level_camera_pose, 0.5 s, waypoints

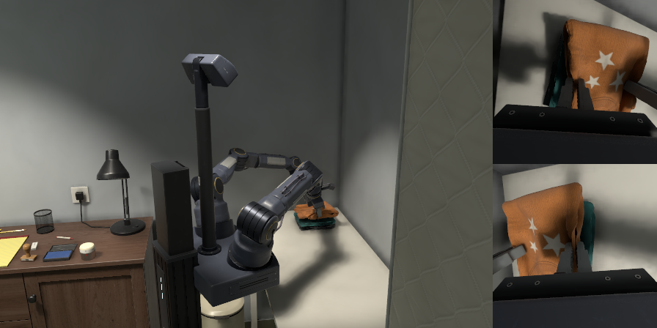R 327 860 2015, 23 91 35, 22 31 -93, 7. L 297 860 2137, 37 90 -22, 22 -31 -92, 8. Base. Camera 1702, -1 29 96, 100 3 0
R582715754523591535522531407007 L574715784537590478522469408008 B500500500

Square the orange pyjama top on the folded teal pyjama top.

R581712754525590535519531407005 L575712785536590477519469407008
